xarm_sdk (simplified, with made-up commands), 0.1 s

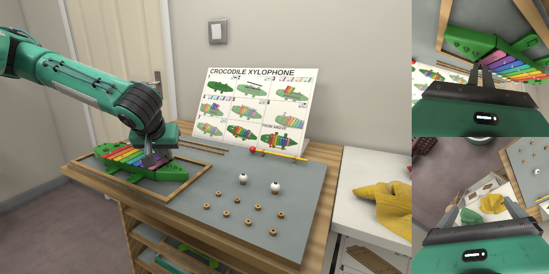R 577 -153 282, 0 0 -100, 10 100 0, 110. L 473 397 70, 44 41 -80, -69 73 -1, 11. Base. Camera 197 -109 336, 60 71 -36, 76 -65 -4
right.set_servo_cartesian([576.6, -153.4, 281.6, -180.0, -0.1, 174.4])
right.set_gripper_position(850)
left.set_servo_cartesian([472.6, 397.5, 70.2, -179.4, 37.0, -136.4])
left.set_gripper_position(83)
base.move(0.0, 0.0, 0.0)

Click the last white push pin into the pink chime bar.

right.set_servo_cartesian([576.8, -153.7, 281.3, -179.9, -0.1, 174.3])
left.set_servo_cartesian([471.9, 396.6, 69.1, -179.4, 36.7, -136.5])
left.set_gripper_position(0)
